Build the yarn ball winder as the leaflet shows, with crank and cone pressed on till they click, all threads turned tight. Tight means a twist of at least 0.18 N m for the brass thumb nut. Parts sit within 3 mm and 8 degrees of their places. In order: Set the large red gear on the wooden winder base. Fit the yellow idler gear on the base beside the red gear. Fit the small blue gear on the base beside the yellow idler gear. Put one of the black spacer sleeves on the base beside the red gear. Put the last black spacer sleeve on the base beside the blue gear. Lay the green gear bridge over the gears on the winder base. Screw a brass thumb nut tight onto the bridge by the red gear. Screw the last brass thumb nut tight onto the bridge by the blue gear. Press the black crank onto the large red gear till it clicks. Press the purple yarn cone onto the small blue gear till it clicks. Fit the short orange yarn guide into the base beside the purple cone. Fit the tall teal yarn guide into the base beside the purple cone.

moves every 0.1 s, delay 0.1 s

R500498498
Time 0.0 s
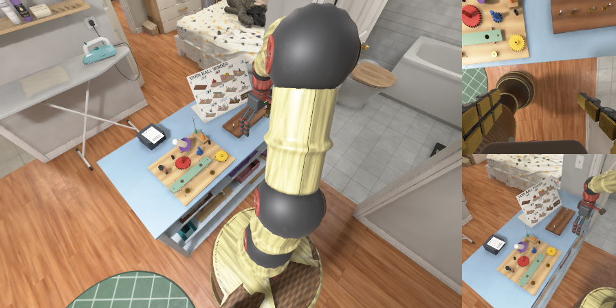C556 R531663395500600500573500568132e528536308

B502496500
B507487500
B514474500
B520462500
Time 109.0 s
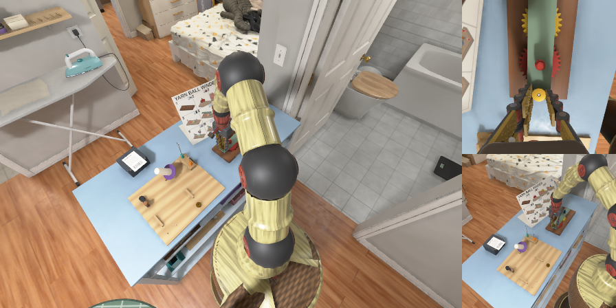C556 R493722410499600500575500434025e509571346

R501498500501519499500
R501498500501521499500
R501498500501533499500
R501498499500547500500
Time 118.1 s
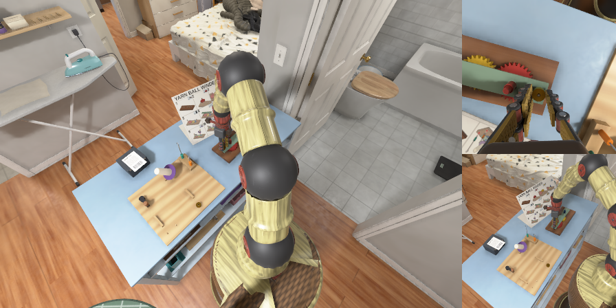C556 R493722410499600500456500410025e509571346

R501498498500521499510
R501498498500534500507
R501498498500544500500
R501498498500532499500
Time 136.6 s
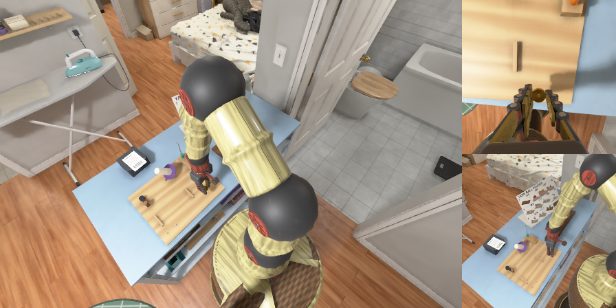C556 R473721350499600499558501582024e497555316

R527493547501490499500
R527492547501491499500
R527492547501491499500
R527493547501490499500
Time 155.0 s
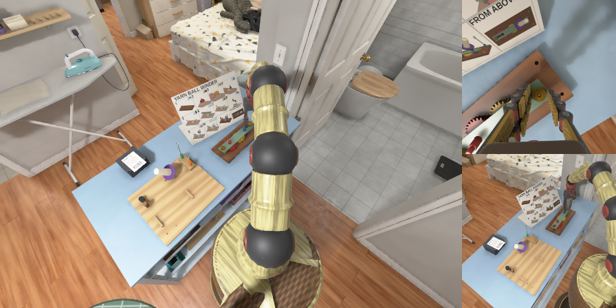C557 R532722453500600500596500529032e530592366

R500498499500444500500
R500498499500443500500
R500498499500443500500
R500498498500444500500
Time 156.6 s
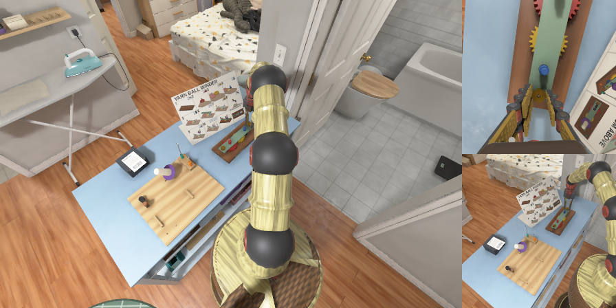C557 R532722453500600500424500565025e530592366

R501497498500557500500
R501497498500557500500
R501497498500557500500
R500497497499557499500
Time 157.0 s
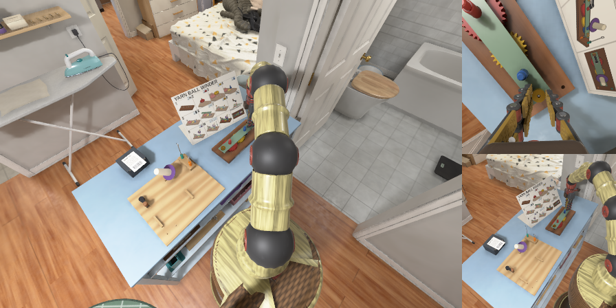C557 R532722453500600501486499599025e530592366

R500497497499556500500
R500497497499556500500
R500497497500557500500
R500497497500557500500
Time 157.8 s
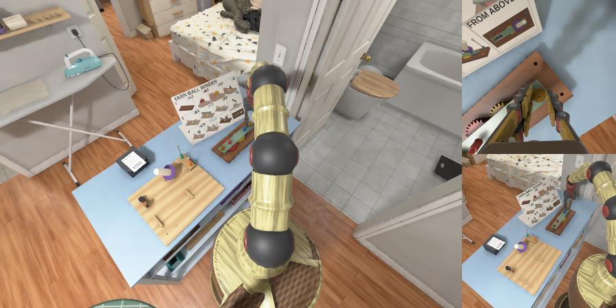C557 R532722453500600501600500496025e530592366

R499497497500556500500
R499497497500554500500
R499497497500542500500
R499497498500528501500
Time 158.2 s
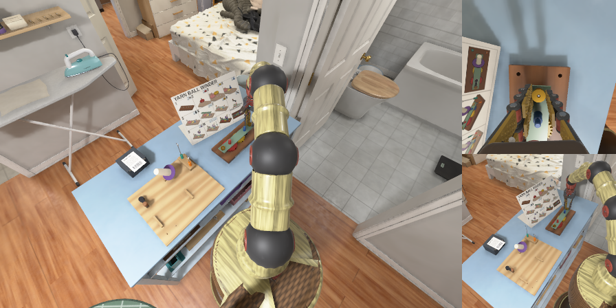C557 R532722453500600501568500426025e530592366

R499497498500520501500
R499497498500519500500
R499497498500519500500
R499497498500521500500
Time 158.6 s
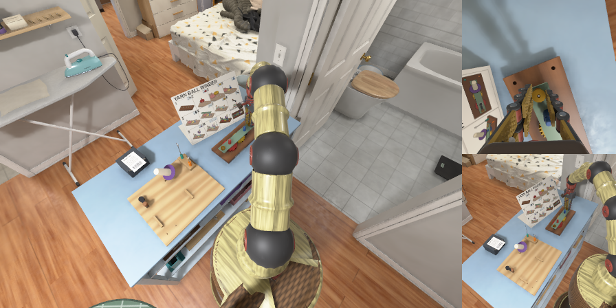C557 R532722453500600501542500409025e530592366

R499497498500534500500
R499497498500548500500
R499497498500555500500
R499497498500556500500
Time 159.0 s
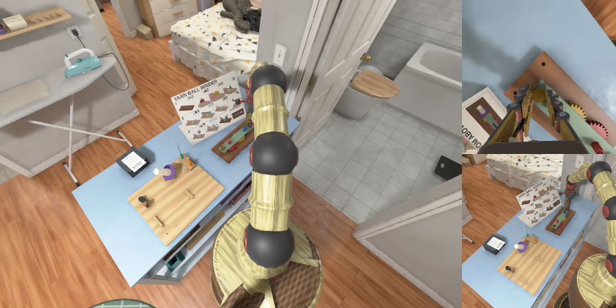C557 R532722453500600500498500400025e530592366

R499497498500556500500
R499497499500557500510
R500497499500557500507
R500497499500553500500
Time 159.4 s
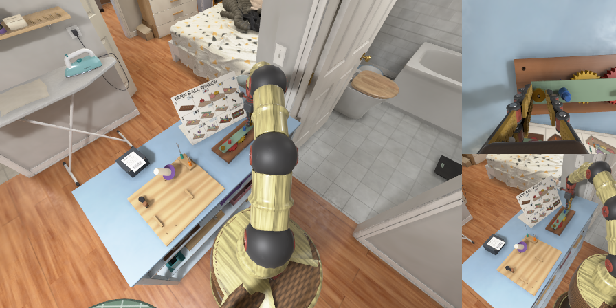C557 R532722453500600500419500442025e530592366

R500497499501533500500
R500498498500513500500
R500498498500502500500
hold
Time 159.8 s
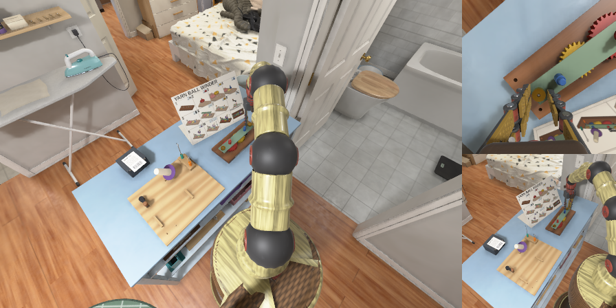C557 R532722453500600500402500479032e530592367

R500498498
hold
hold
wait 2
R500498499500496500500
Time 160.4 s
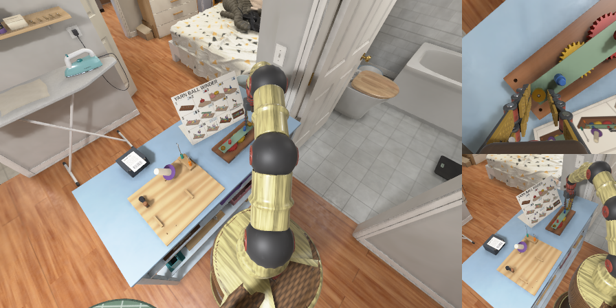C557 R532722453500600500402500478032e530592366

R500498499500477500500
R500498498500457500500
R500498498500446500500
R500498498500444501500
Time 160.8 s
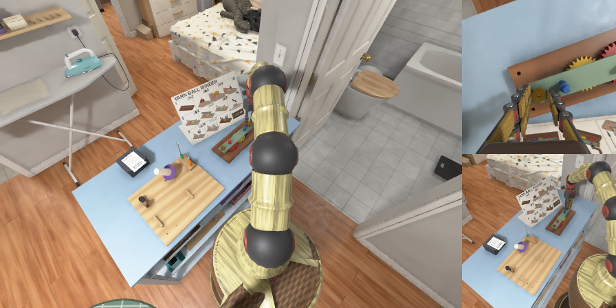C557 R532722453500600500426500432032e530592366

R500498498500443501500
R500498498500443500500
R500498499501443500500
R500498499501444500500
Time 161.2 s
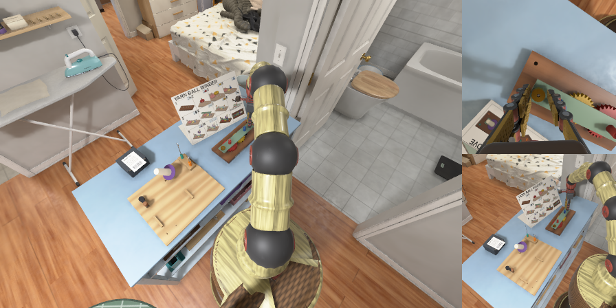C557 R532722453500600500490500400032e530592366

R500498498500444500500
R500497498500444500500
R500497499500443500500
R500498499500443500500
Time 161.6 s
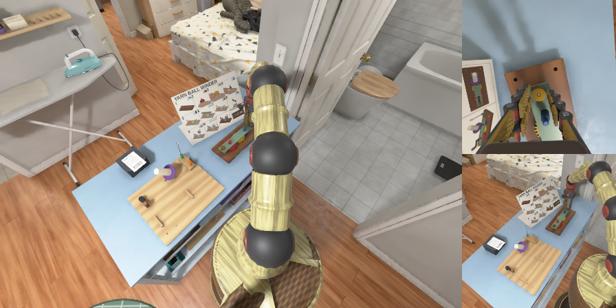C557 R532722453500600501566500425032e530592366

R500498498500444500500
R500498498500444500500
R500498498500443500500
R500498498500443500500
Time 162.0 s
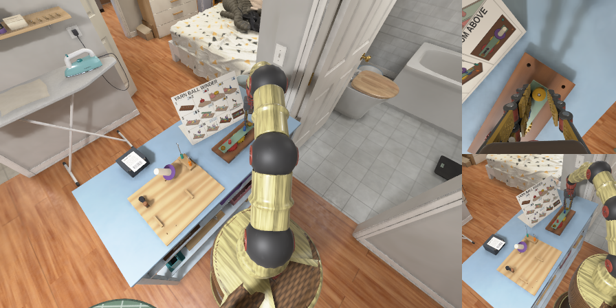C557 R532722453500600500600500508032e530592366

R500498499500444500500
R500498499500444500500
R500498499500443500500
R500498498500443500500
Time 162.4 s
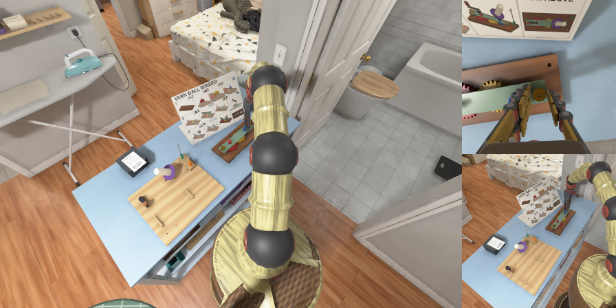C557 R532722453500600500569500572032e530592366

R500498498500444500500
R500498498500444501500
R500498499501443501500
R500498499501443500500
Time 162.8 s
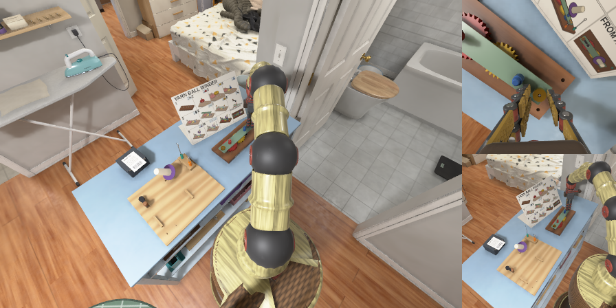C557 R532722453500600500494500600032e530592367

R500498498500444500500
R500497498500444500490
R500498498500444500500
R500498498501447500500
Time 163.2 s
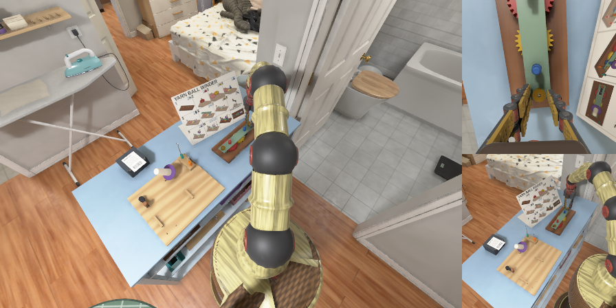C557 R532722453500600500416500555032e530592366

R500498498500466500500
R500497499500491500500
R500498498500521500500
R500498498501544500500
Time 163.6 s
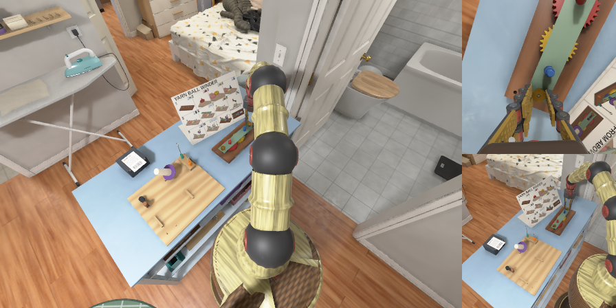C557 R532722453500600500405500532025e530592366

R500497498500555500496
R501497498500557500500
R501497498500556500500
R501497498500554500500
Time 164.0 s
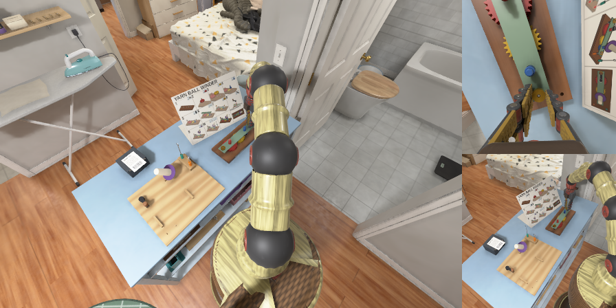C557 R532722453500600501456499590025e530592366

R501497498500541500500
R500497498500528500500
R500497498500520500500
R500497497500519500500
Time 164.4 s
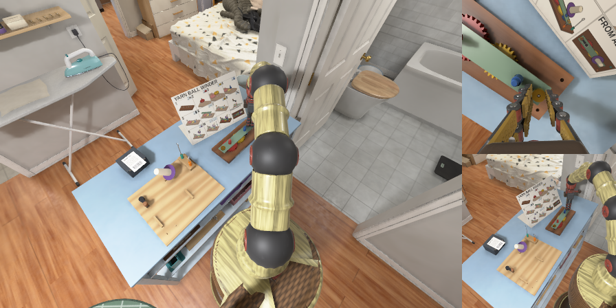C557 R532722453500600501512499599025e530592366

R500497497499518500500
R500497497499521500500
R500497497499534500500
R500497497500545500500
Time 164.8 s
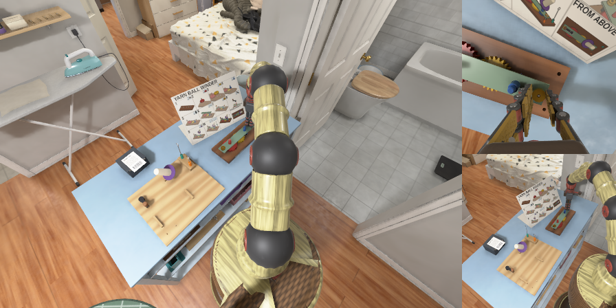C557 R532722453500600501547500588025e530592366

R500497497500539500500
R500497497499527500500
R500497497499520500500
R500497497499519500500
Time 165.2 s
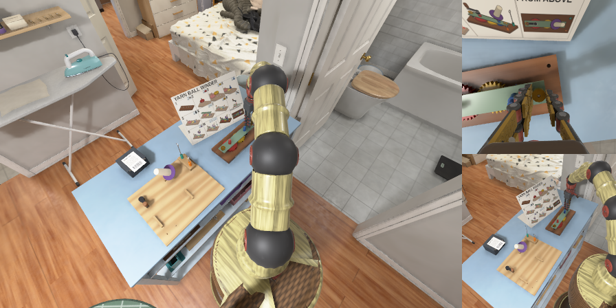C557 R532722453500600501579500561025e530592366

R500497497500519500500
R500497497500518500500
R500497497500518500500
R500497497499519500500
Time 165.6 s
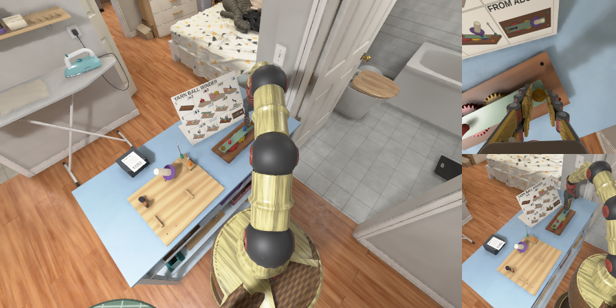C557 R532722453500600501594500534025e530591366

R500497497499519500500
R499497497499518500500
R499497497500518500500
R499497497500521500500
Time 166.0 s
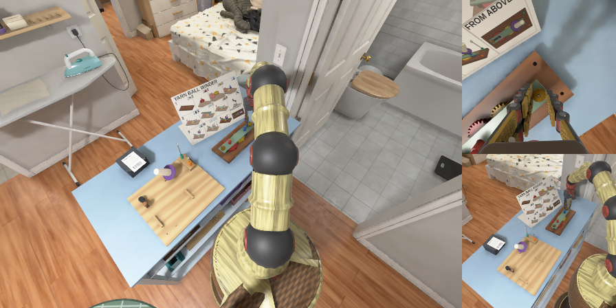C557 R532722453500600501599500511025e530592366

R499497497500534500500
R499497497499545500500
R499497497499539500500
R499497497500527500500
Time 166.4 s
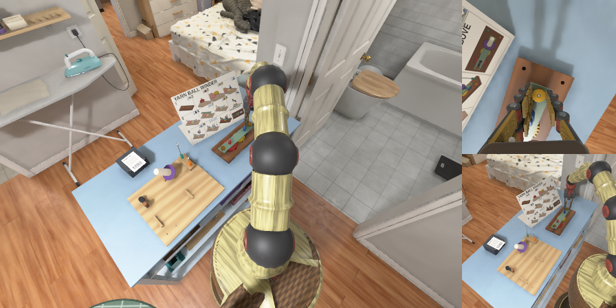C557 R532722453500600500589500455025e530592366

R499497497500520500500
R499497498500519501500
R499497498499519501500
R499497498500521501500
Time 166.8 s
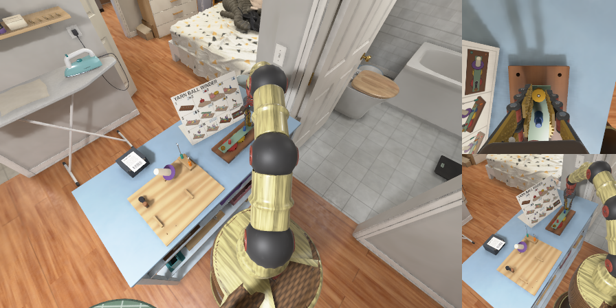C557 R532722453500600501575500434025e530592366

R499497498500533500500
R499497498500547500500
R499497498500555500500
R499497498500554500500
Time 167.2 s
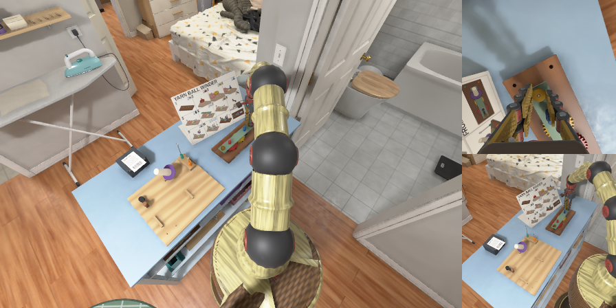C557 R532722453500600500530500404025e530592366

R499497498500541500500
R499497498500528500500
R499497498500521500500
R499497498500519500500
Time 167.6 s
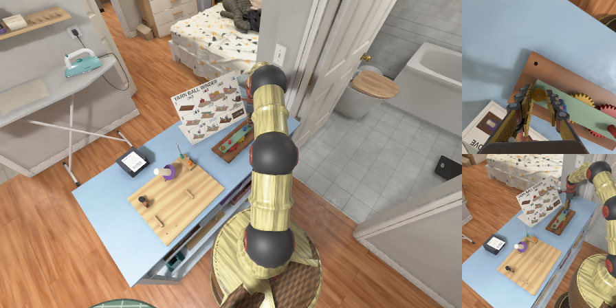C557 R532722453500600500475500403025e530592366

R499497498500518500500
R499497499500520500500
R499497499500533500500
R499497499500548500510
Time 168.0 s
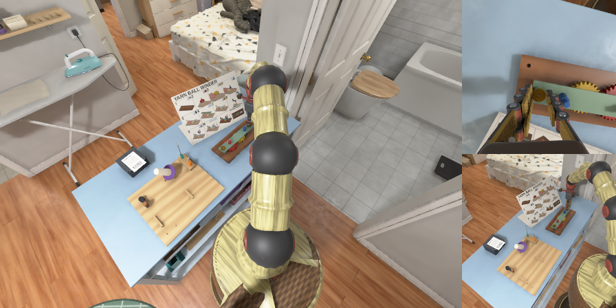C557 R532722453500600500440500420025e530592366

R500497499501555500507
R500497499501553500500
R500497499500534500500
R500497499500513500500
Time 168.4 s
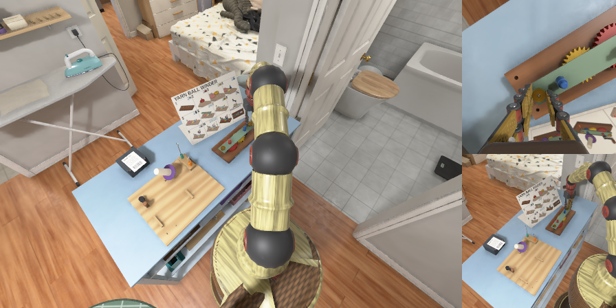C557 R532722453500600500404500473026e530592366

hold
hold
hold
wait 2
R500498498500496500500
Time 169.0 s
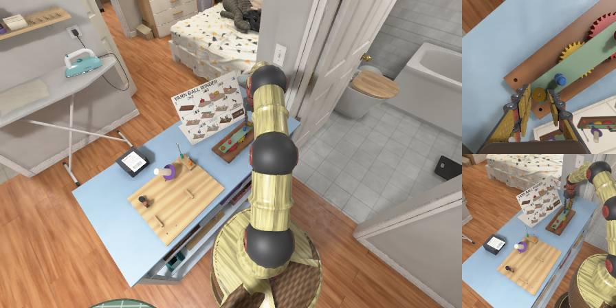C557 R532722453500600500403500478032e530592366

R500498498500477500500
R500498498500457500500
R500498498500446500500
R500498498500444501500
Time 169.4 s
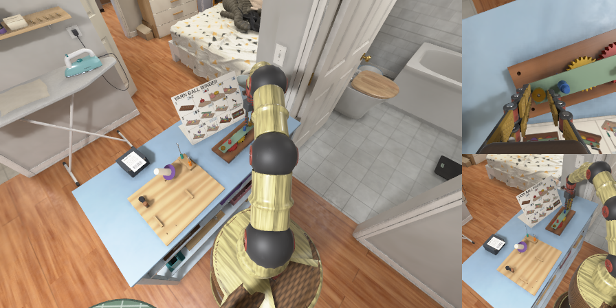C557 R532722453500600500427500432032e530592366

R500498499500443501500
R500498499501443500500
R500498498501443500500
R500497498500444500500
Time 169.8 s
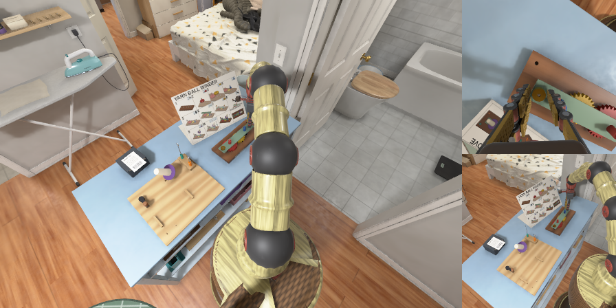C557 R532722453500600501490501400032e530592366

R500497499500444500500
R500498499500444500500
R500499498500443500500
R500498498500443500500
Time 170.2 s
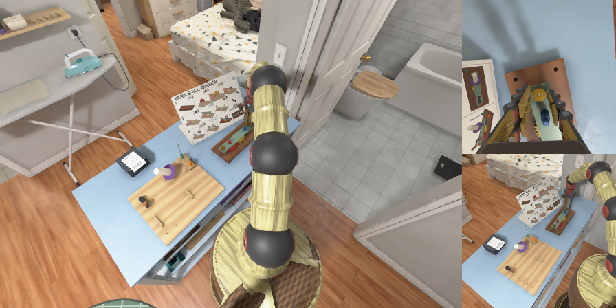C557 R532722453500600500574500433032e530592366

R500498498500444500500
R500498498500444500500
R500498499500443500500
R500498499500443500500
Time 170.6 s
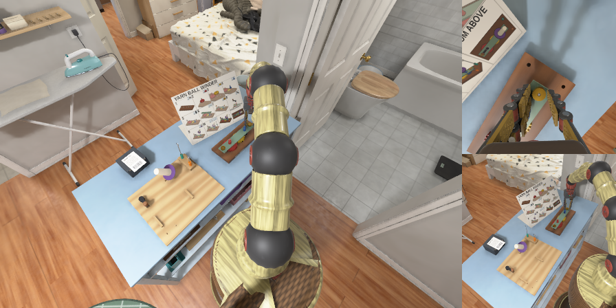C557 R532722453500600500600500509032e530592366

R500498499500444500500
R500498498500444500500
R500497498500444500500
R500497498500443501500
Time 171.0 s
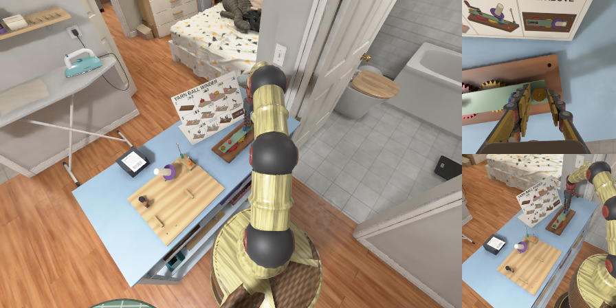C557 R532722453500600500569500572032e530592366

R500498499500443501500
R500498499501444500500
R500498498501444500500
R500498498500444500500
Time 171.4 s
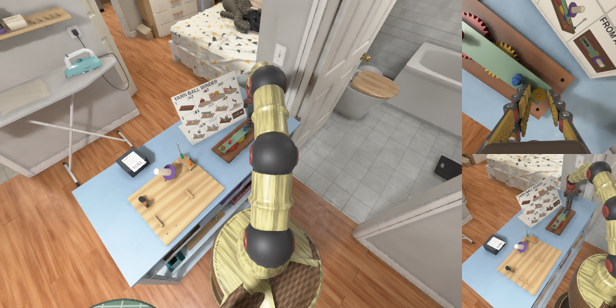C557 R532722453500600500494500600032e530592366

R500498498500443500500
R500498499500443500490
R500498498500444500500
R500498498500448501500
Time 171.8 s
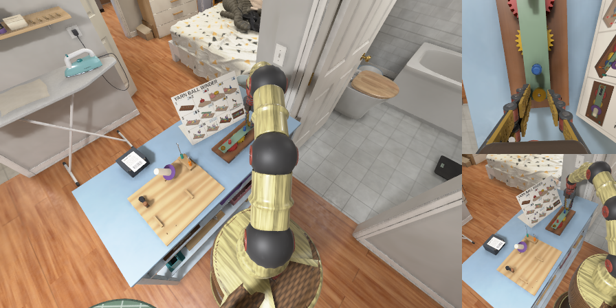C557 R532722453500600500416500555032e530592366

R500498498501466501500
R500498499501491500500
R500498499500521500500
R500497499500544500500
